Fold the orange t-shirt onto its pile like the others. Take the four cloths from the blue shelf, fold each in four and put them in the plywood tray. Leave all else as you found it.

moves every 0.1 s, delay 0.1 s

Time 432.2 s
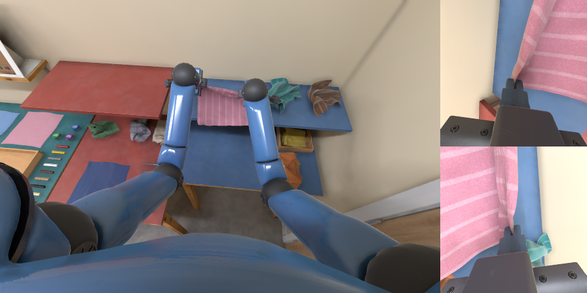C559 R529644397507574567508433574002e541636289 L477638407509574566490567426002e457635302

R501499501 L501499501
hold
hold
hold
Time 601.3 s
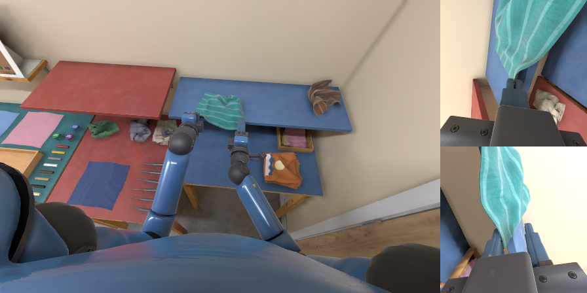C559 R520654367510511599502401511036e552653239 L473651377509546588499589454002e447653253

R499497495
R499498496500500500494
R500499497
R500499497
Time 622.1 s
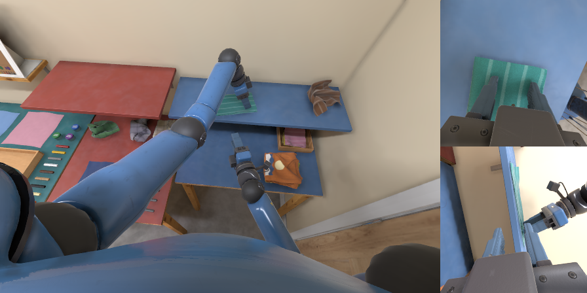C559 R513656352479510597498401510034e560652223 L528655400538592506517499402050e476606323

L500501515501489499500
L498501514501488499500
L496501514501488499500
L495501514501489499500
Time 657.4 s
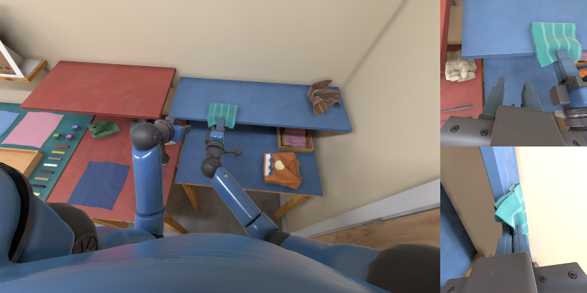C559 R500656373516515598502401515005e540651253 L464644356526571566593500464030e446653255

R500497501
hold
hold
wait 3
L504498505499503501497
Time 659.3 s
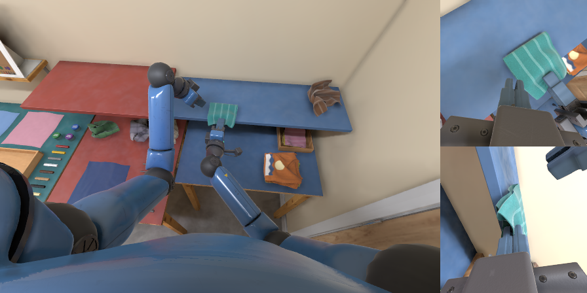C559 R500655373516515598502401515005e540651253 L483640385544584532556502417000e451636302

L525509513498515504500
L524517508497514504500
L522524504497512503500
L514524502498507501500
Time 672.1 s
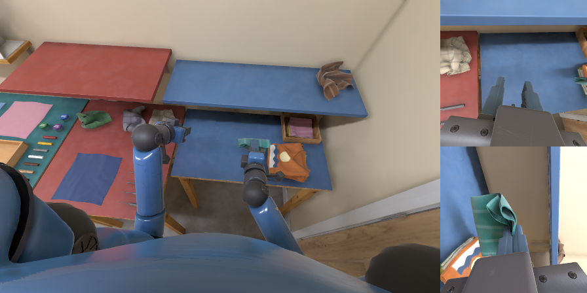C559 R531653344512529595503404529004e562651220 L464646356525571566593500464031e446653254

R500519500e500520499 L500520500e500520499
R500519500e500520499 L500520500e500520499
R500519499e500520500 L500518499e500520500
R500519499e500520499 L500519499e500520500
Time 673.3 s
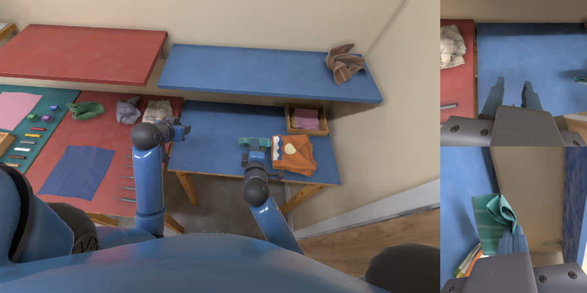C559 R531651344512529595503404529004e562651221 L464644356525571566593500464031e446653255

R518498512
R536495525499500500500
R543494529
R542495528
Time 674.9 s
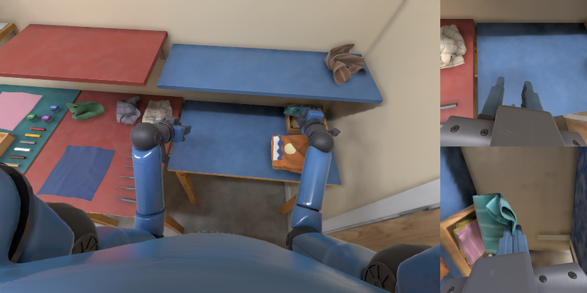C559 R591649388511531595504405530004e560650259 L464644356525571566593500464031e446653255

R526503523
R524504523
R522506523
R520507524
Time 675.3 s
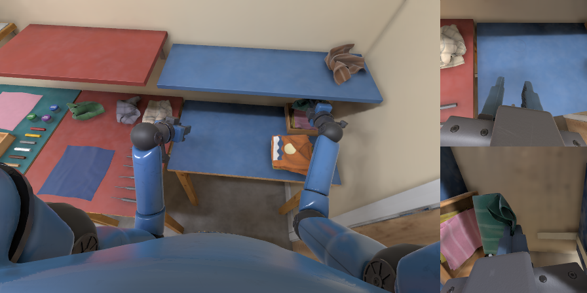C559 R602651399511531595504405530004e566646270 L464644356525571566593500464031e446653255

R519510524
R517512522
R513513518
R509513514
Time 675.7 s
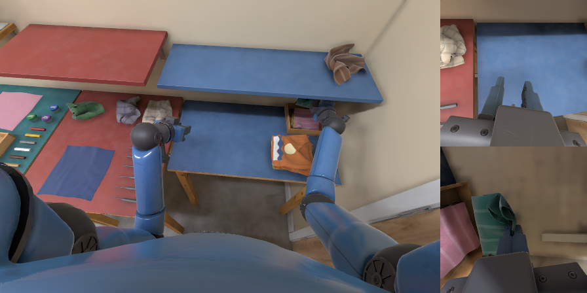C559 R610657409511531595504405530004e571640280 L464644356525571566593500464031e446653255

R505513510498500500500
R503512506
R501511504498500500500
R501512503497500500500
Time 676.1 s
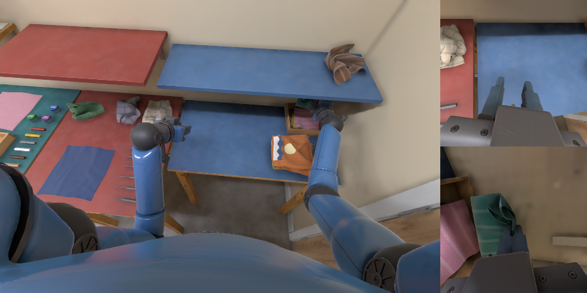C559 R611662412511533594504405532004e573638283 L464644356525571566593500464031e446653255

R501512503
R500511502498500501500
R500507500
R500502500499500500500
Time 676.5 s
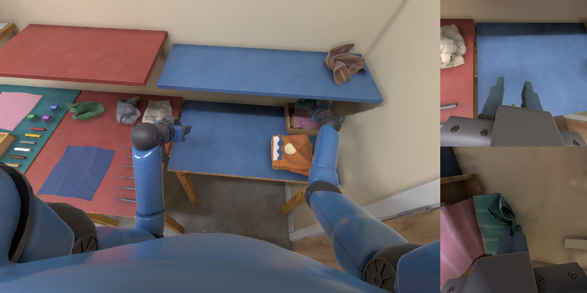C559 R611667413511536593505407535004e574636285 L464644356525571566593500464031e446653255

hold
hold
hold
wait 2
R500502500498501500500
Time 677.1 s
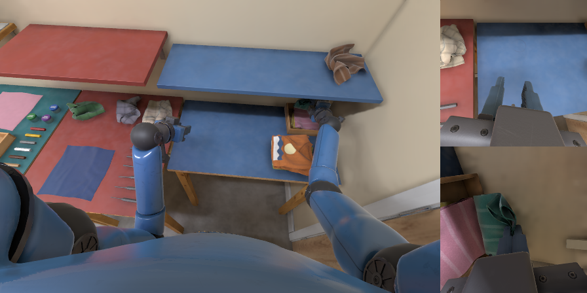C559 R612667413511536593505407536004e574636286 L464644356525571566593500464031e446653255

R500505500496501500500
R500506499494500500500
R500506496493500501500
R499505493493500501500
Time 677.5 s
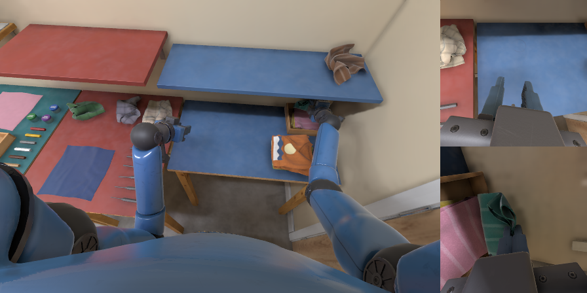C559 R612669413511542590505409542004e574635287 L464644356525571566593500464031e446653255

R499505490492500501500
R499505489492500501500
R499505489492500501500
R499505490492500501500
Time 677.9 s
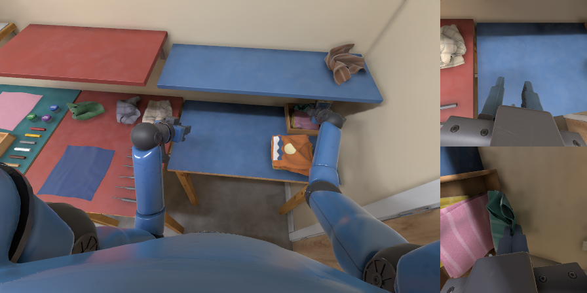C559 R611672408511554584506416554004e573636285 L464644356525571566593500464031e446653255

R499506491493500501500
R499506491493500501500
R499507490492500501500
R499507490492500501500
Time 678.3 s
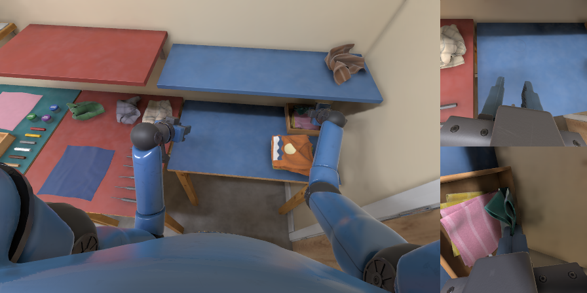C559 R611674404510562578508422562004e573637285 L464644356525571566593500464031e446653255

R499507490493500501500
R499508490493500501500
R499509489493500501500
R499509490493500501500
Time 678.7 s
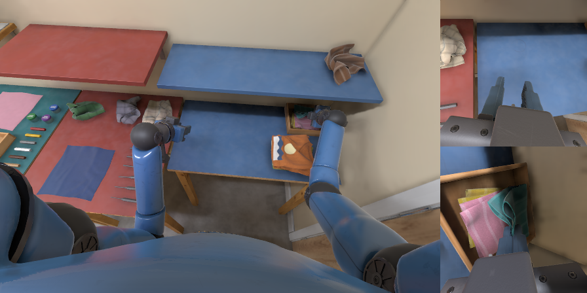C559 R610678400509570571509429570004e573637285 L464644356525571566593500464031e446653255

R499509491493500501500
R499508493494500500500
R499508494495500500500
R499507496495500501500
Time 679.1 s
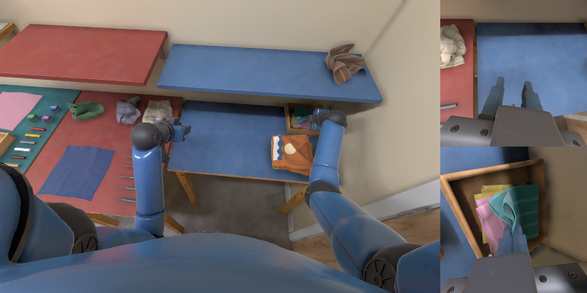C559 R610682396508577563509437577004e573636285 L464644356525571566593500464031e446653255

R500505497495500501500
R500502498
hold
hold
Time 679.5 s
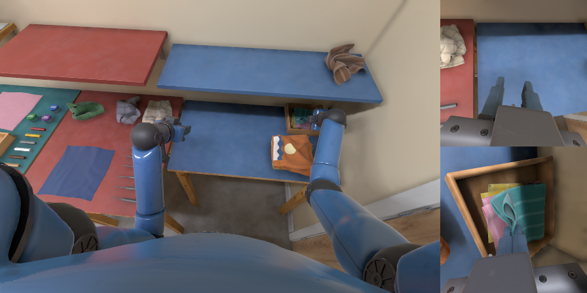C559 R610684395508580559510440579004e574636286 L464644356525571566593500464031e446653255

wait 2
R500502498
R500504496499500500500
R500503495
R499501497499500500510
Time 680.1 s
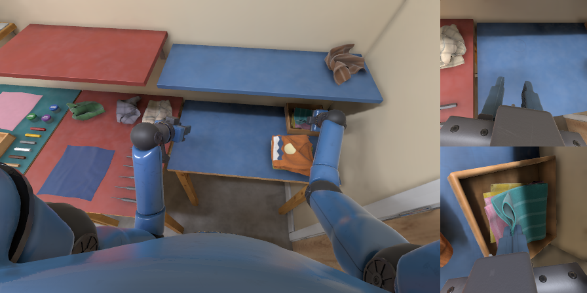C559 R610685394508580559510440580004e574636286 L464644356525571566593500464031e446653255

R499501498499500500504
R500500500499500500508
R500499500
R500498500500500500505
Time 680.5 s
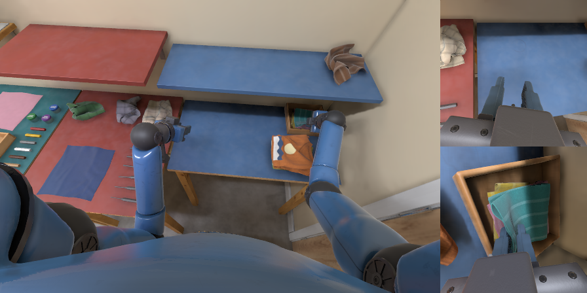C559 R609685393507581558510442581012e574636286 L464644356525571566593500464031e446653255

hold
hold
R500496498502500500500
R500493496505500500500
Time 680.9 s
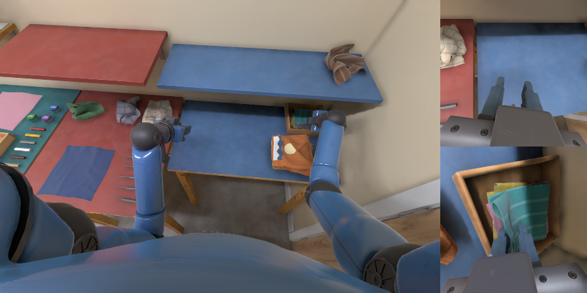C559 R609685393507581558510442581019e574636286 L464644356525571566593500464031e446653255

R499489493506500499500
R498487491507500499500
R498485490507500499500
R498485489507500499500
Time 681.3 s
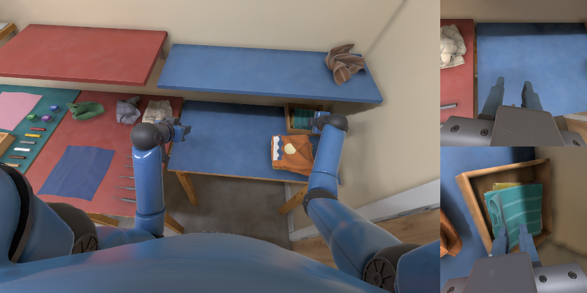C559 R609680390508575566509434574019e571642277 L464644356525571566593500464031e446653255

R496485489508500499500
R495485489508500499500
R492484488509500499500
R490483487509500499500
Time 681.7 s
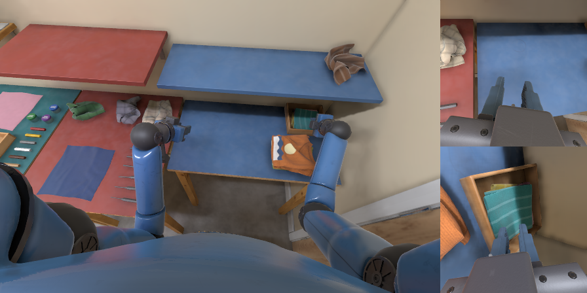C559 R607674385509568573508426567019e568645271 L464644356525571566593500464031e446653255

R489484485509499499500
R488483484509500500504
R487483481506503504500
R486482478503505508506
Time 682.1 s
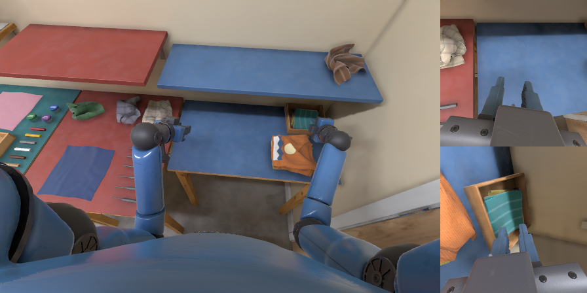C559 R603666379510557582507418556019e564650260 L464644356525571566593500464031e446653255

R484481474502506510500
R483481472502506510503
R483481472502506510500
R485482472501506511500
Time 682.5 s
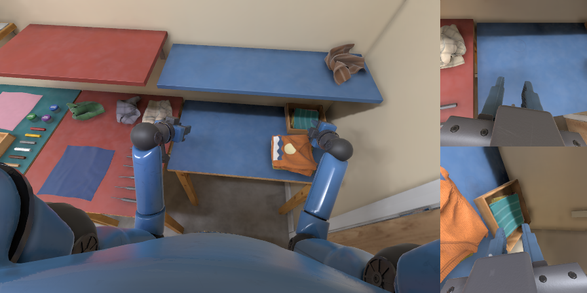C559 R596658368510555583523418552027e559652250 L464644356525571566593500464031e446653255

R488484476501506511500
R492487480501506510504
R495489485500508511500
R498490488499509512500
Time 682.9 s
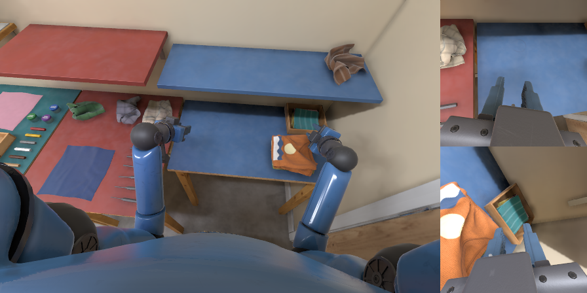C559 R590650356509555583543423546031e555653241 L464644356525571566593500464031e446653255

R499491489498509512500
R499491489497509512503
R499491490497509512500
R499492491498509512500
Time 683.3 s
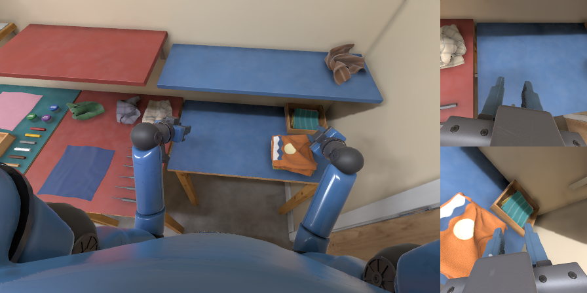C559 R589646351510559580563434541034e555653242 L464644356525571566593500464031e446653255

R499493493498509512500
R500493493497509512504
R500494494497509512500
R500495496498509512500
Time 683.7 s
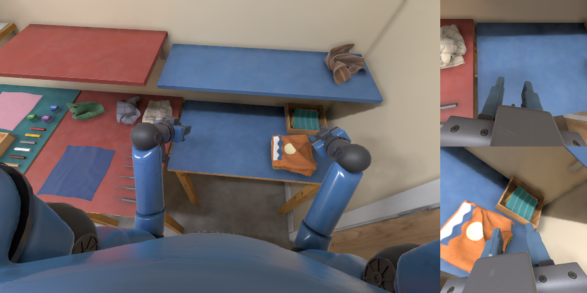C559 R589643348510563577578447534038e556653244 L464644356525571566593500464031e446653255

R500497497498509512500
R500498498498509511500
R500499499498505507500
hold
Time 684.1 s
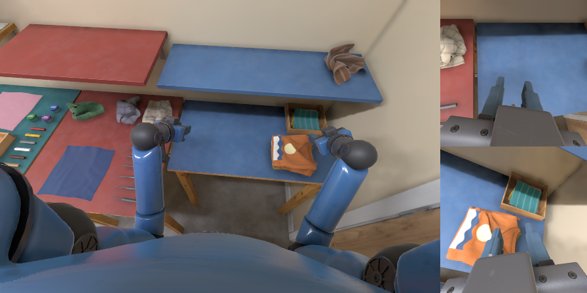C559 R589642346509567573590463523038e557653247 L464644356525571566593500464031e446653255

R500500500500500500500
hold
hold
R500496500e500497500 L500497500e500497499
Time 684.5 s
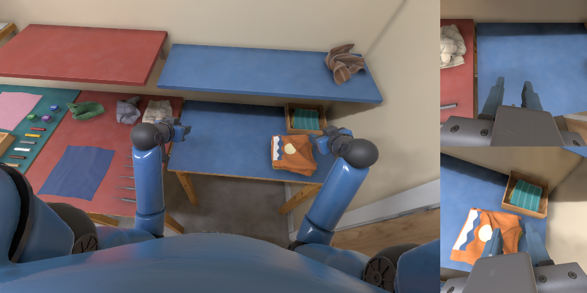C559 R589642346508568573591465522038e558652248 L464644356525571566593500464031e446653255

R500491500e500491500 L500491500e500491499
R500485500e500485499 L500485500e500485499
R500481499e500481499 L500480500e500481500
R500476499e501479502 L500476499e500479502
